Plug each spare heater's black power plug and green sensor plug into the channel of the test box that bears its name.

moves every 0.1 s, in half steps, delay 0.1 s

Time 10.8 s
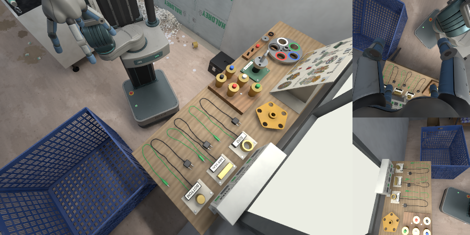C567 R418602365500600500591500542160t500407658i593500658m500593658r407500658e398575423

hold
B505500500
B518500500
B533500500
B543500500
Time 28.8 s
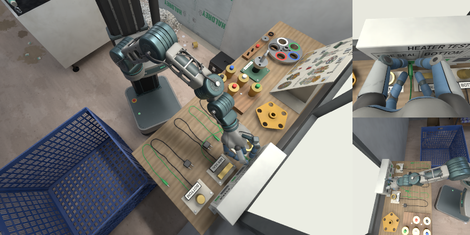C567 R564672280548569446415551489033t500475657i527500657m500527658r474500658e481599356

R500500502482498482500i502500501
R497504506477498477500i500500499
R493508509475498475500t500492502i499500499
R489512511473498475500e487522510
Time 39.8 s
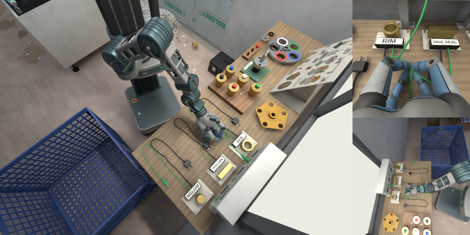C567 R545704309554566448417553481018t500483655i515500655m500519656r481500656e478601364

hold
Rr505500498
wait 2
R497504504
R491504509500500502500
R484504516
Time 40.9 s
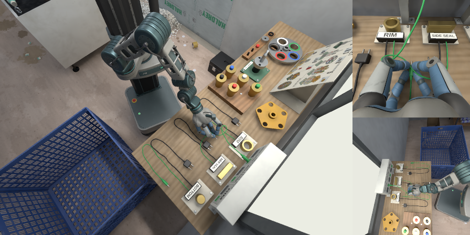C567 R540704315553567449417552482018t500483655i515500655m500519656r481500656e476598366

R482490518t500499501i502500501m500497499r503500499
R487484512
R493480509
R499474504
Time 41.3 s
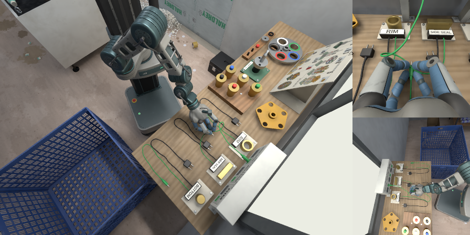C567 R537702318553567449417552482019t500482656i516500655m500520657r480500657e473596369

R500474500
R500478500m500496499
R500482500
R502488500t500501499i499500500m500495498
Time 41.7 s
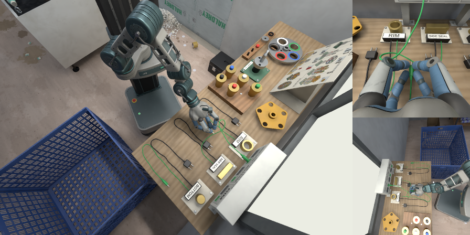C567 R536697319553567449417552482019t500482656i517500655m500520657r480500657e470592371

Rr505500498
R500498500t500502499i498500499m500494497
Ri498500499r506500498
hold
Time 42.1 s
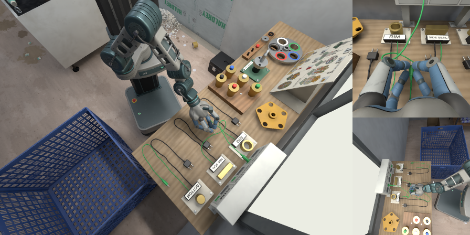C567 R537696319553567449417552482017t500483655i516500655m500519657r480500657e469591371

hold
hold
hold
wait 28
R500476496
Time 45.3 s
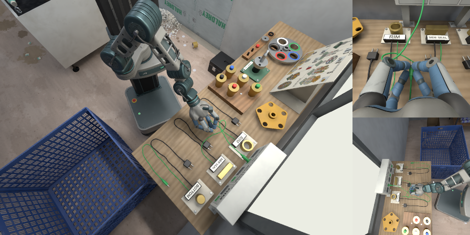C567 R537696319553567449417552482017t500484655i515500655m500519657r480500657e469591371

R501450490
R500424486
R502408482
R501402476500500498500
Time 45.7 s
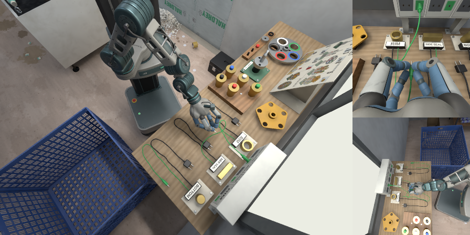C567 R537684316553567449417552482017t500484655i515500655m500519657r480500657e463587372

R498404466
R491420445
R487436425
R481464410498498500500
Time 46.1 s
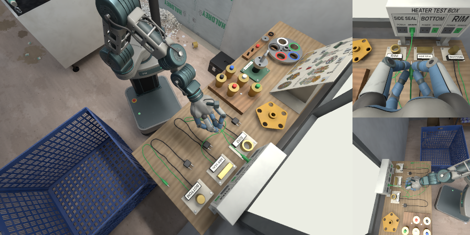C567 R536665307554567448417553482017t500484655i515500655m500519657r480500657e452581374

R476484402
R473498399500500498500
R473504399
R473506401
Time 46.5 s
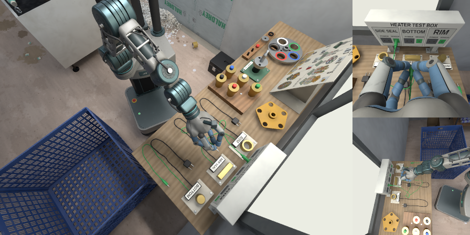C567 R531662287554566448417553481017t500484655i515500655m500519657r480500657e450583366

R473506401
R473506401
R476506402e498544440
R485512413498500498500
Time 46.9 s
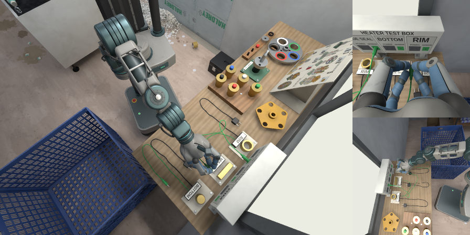C567 R525664265554566449417553481017t500484655i515500655m500519657r480500657e451589353

R493522426
R505532445
R513534462
R511526478
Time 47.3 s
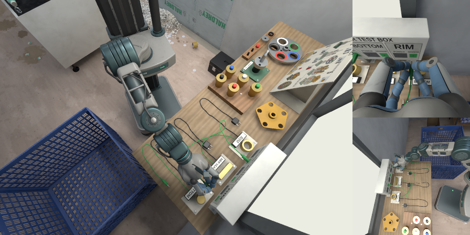C567 R525669251555566448418553481017t500484655i515500655m500519657r480500657e453599342

R506516487
R501508494
hold
hold
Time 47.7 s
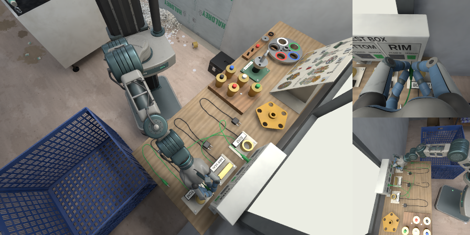C567 R526672248555566448418553481017t500484655i515500655m500519657r480500657e455603339

hold
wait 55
R502500498
R507500493500498500500
R512500486500498502500
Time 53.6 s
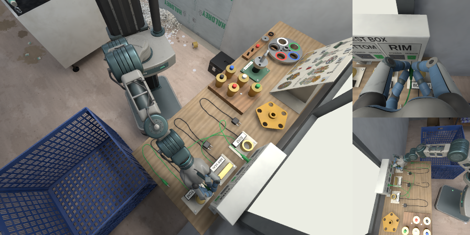C567 R526672248555566448418553481017t500484655i515500655m500519657r480500657e455603339

R512500486
R509498489
hold
R500500498
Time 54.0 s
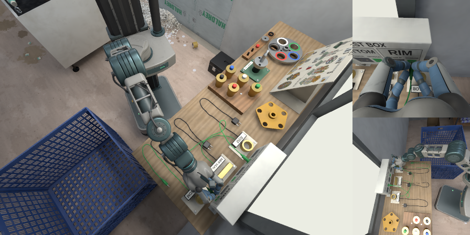C567 R529672246555566448417553480017t500484655i515500655m500519657r480500657e457605337

hold
hold
hold
hold
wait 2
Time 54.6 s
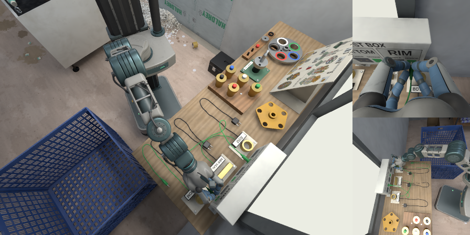C567 R529672246555566448417553480017t500484655i515500655m500519657r480500657e457605337

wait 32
R502500498t500502500i497500499m500491497r509500496
R503500496t500502499i496500498m500490496
R505498495t500502499i496500498r510500495
R507498495
hold
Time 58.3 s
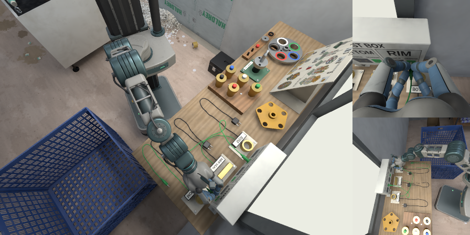C567 R529672245554566449417553480014t500486654i512500653m500518657r481500657e458606337

Ri499500500r509500496
hold
hold
hold
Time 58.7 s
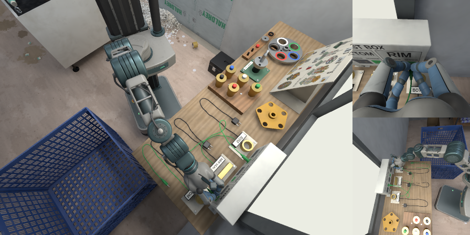C567 R529672245554566448417553480014t500486654i511500653m500518657r481500657e458606336

hold
R502500500500500498500t500499500i501500500m500492496r508500496
R500502500498500496500t500495501i507500502m500498498r502500498
Rt500490503i513500504m500505500r495500500
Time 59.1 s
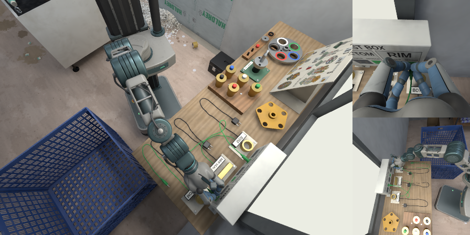C567 R529672245555566448417553480014t500486654i511500653m500519657r481500657e458606336

Rt500489503i514500504m500508501r493500501
R500500502m500508501r493500501
Rm500505501r496500501
Ri504500501m500501500
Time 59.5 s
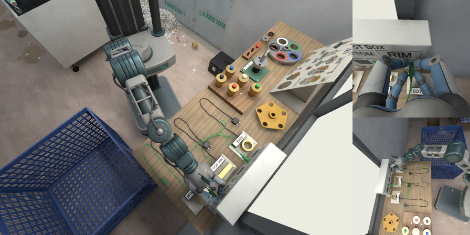C567 R530672245555565448418554480031t500475657i523500657m500525657r475500657e458606337

Rt500498500
Ri504500501
hold
Rt500499501i504500501
Rt500499501i504500501
R500500498498500496500i505500502
R498500500493500493500t500497501i507500502m500502500r499500500
R496502502486500488500
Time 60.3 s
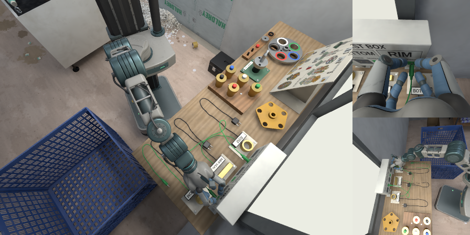C567 R529672245556564447419554479034t500474657i525500657m500527658r473500658e457606337

R495504505482502482500t500497500i507500501
R491508509479502476500t500500499r499500500
R489512511477502475500i501500500
R487514512477502475500i497500500
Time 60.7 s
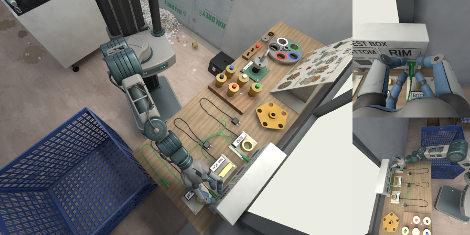C567 R529672246563550440426561473039t500471658i532500658m500528658r472500658e454605338

R489516509477502477500i496500499
R489518509475500477500
R491518509475500475500e488554485
R491518507477502475500e490560487
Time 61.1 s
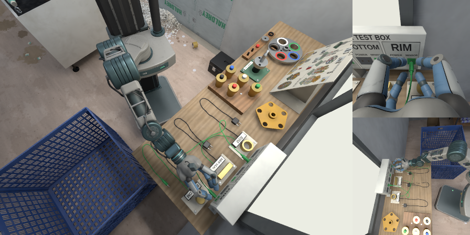C567 R526675248569527432436567462038t500471657i529500658m500529658r472500658e451611337

R495516507481502478500
R497512504484500484500
R498510500489500489500
hold
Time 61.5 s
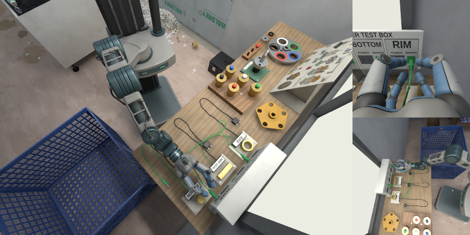C567 R525677249570507429446570453038t500471657i529500657m500529658r472500658e449622334

hold
hold
hold
Rt500504500i495500500m500495500r506500500
hold
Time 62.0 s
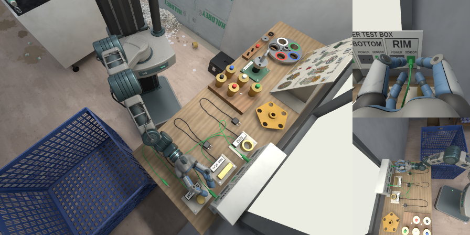C567 R525678249571503429448570452038t500471657i529500657m500529658r472500658e449624334

Rt500504500i495500500m500495500
R500500500502502500500t500504500i495500500m500495500r506500500
Rt500504500i495500500m500495500r506500500
R500500502500500500500t500504500i495500500m500495500r506500500
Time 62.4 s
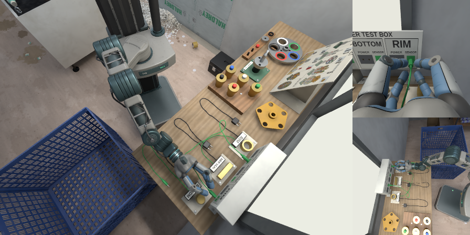C567 R525678249570504429448571452028t500476657i523500657m500523658r478500658e450624334

Rt500504500i495500500m500495500r506500500
R500500500t500504500i495500500m500495500r506500500
R502498500t500504500i495500500m500495500r506500500
Rt500505500i495500500m500494500r506500500
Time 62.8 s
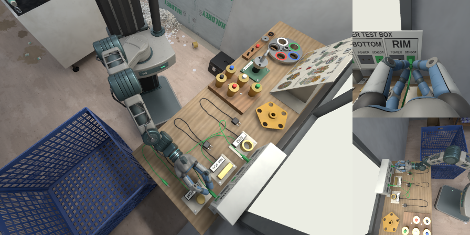C567 R525678249570504429448571452017t500481657i517500657m500517658r485500658e450624334

R500496500t500505500i495500500m500494500r506500500
R500496500t500505500i495500500m500494500r506500500
R502494498t500505500i495500500m500494499r502500499
R503494496t500501499i498500499m500496498r504500498
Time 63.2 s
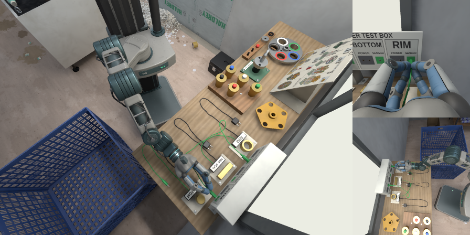C567 R525677249570504429448571452007t500486658i513500658m500513659r490500659e450623334

R509494493t500512493i480500488m500479487r522500486
R513496490t500525484i463500472m500462471r540500470
R513498488t500532476i454500458m500454458r548500455
R512500486m500456459r547500456
